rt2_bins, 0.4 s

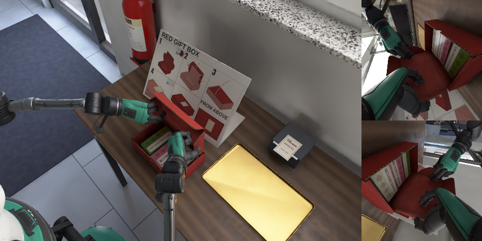R 572 -138 153, 84 -20 -51, 23 97 0, 37, tips 15 24 123, 23 75 125, 6 75 123, -10 40 61, -21 39 55. L 599 57 150, 86 -1 -50, 1 100 0, 44, tips 15 -17 124, 23 -76 125, 6 -77 124, -9 -40 63, -21 -39 57. Base. Camera 219 -409 925, 42 39 -82, 64 -77 -3

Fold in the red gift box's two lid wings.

0 121 141 130 133 133 131 126 127 124 129 128 127 129 128 128 129 128 128 131 128 128 130 118 117 130 124 134 125 129 127 146 131 129 123 129 128 124 130 128 128 130 128 128 130 128 128 128
